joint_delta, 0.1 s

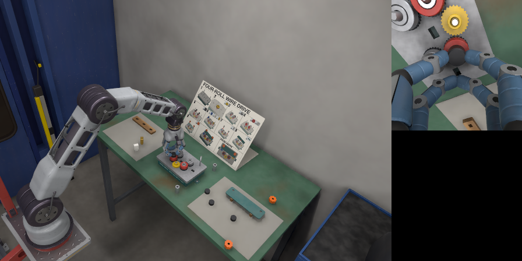R joints 6 33 89 0 58 -160, 897 -62 90, 0 1 -100, -90 44 0, 18, tips 19 -16 146, 18 17 146, -18 5 142, -18 -5 143. Torso joints 378. Base. Camera 125 -819 1156, 59 48 -65, 69 -72 9

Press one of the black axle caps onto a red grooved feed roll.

R500504503500493500485t500530483i500457473m500469477r500531477 B500500500
